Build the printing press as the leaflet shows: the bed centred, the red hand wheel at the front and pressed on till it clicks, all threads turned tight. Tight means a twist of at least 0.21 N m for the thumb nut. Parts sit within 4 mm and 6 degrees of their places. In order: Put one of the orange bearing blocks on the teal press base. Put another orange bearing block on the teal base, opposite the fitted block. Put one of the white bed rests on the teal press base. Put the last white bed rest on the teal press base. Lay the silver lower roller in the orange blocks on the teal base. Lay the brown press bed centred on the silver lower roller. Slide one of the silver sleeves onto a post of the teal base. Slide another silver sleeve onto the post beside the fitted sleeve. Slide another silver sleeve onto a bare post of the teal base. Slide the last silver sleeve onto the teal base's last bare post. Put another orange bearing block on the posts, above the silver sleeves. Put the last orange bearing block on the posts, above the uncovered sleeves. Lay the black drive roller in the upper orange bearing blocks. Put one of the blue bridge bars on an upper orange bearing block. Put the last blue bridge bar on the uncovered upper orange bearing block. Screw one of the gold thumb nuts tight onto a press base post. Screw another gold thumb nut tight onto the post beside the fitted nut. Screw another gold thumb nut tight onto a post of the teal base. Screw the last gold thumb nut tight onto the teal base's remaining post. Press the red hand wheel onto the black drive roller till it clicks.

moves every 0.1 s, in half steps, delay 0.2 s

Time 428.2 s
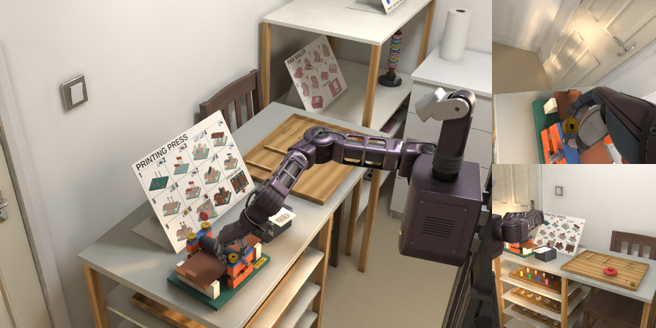C533 R494756528500600500400500493025t511519604i520557605m504558605r491536547l481535543e553703588

R500500561500496500500t500500501
R475498544500494500500m500492499r500500501
R471500502m500496499r500499501
R482500452500494500500t500499500i499496499m500499500l500500501
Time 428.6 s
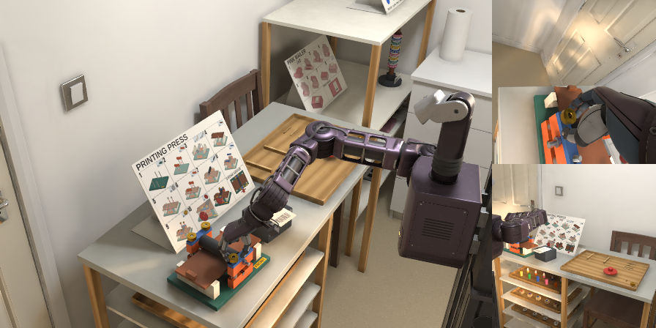C533 R495757535499600500401499490026t513522604i522563606m504559605r491536548l481535544e555702594

R506500437i499500500m500501500r500500502l501498503
R531498455500494500500r500500502
R536498497500494500500t507506500i500501500
R520498544t502503500r500500502l500500501e516490549
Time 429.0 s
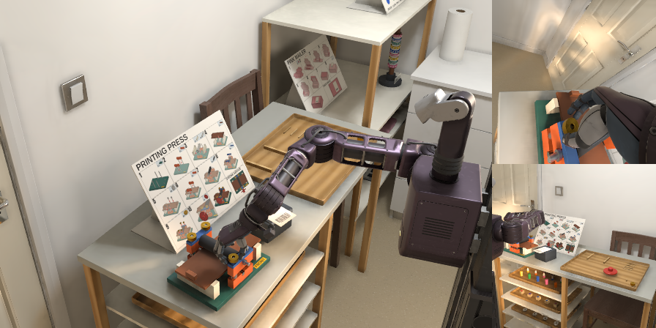C533 R493757529500600500401500487028t509517605i520557605m505558605r491535550l481534546e554703590

R495500560500496500500t500501500l500500501
R473502540500496500500m500492498r500500502l500500501
R469502500500496500500i498494499l501500501
R485498453500494500500i499496500m500499500
